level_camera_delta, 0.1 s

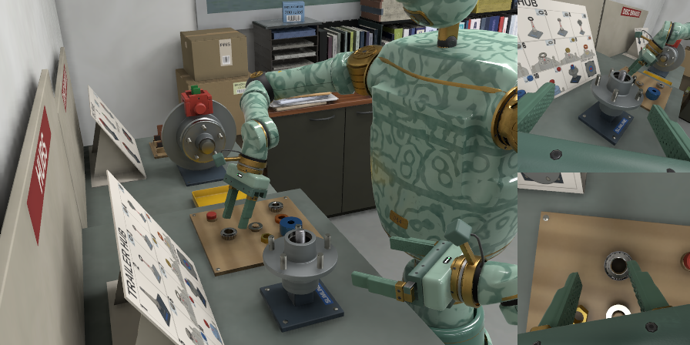R -77 607 1053, -31 92 -25, -61 0 79, 54. L 172 461 656, -75 18 64, 65 0 76, 110. Base. Camera 664, -1 42 91, 100 4 0

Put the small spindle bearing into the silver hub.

R484512509504500494500 L500500500 B500500500
